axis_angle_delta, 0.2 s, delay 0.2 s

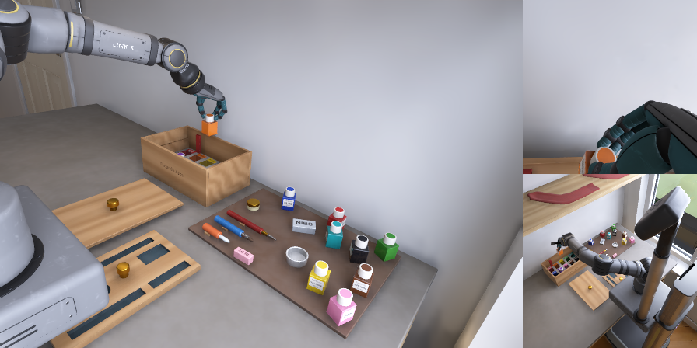R 636 223 188, 21 34 -92, 85 -52 0, 16, tips 13 24 105, 18 52 106, 3 55 105. Base. Camera 47 -443 472, 70 55 -46, 65 -75 9

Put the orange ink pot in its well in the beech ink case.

position: -0.9 5.5 -1.1; rotation: 0.03 -0.12 0.99 1.7; gripper: 0.1; thumb: 0.2 1.4 -0.4; index: -0.1 -0.9 -0.3; middle: 0.0 -0.5 -0.2
base: 0.0 0.0 0.0
